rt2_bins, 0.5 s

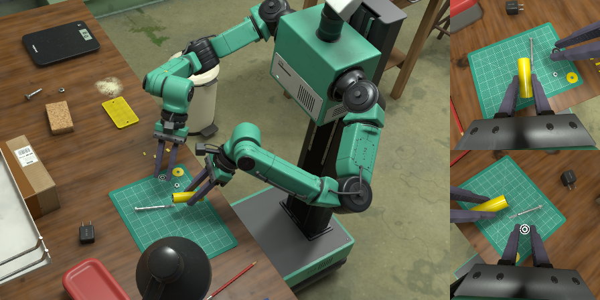R 569 40 76, 38 36 -85, 71 -71 2, 21. L 537 131 71, 54 -16 -83, -30 -96 0, 25. Camera 991 853 1236, -40 -53 -75, -85 52 9

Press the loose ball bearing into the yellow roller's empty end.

0 97 142 136 137 110 176 254 74 108 137 131 136 90 255
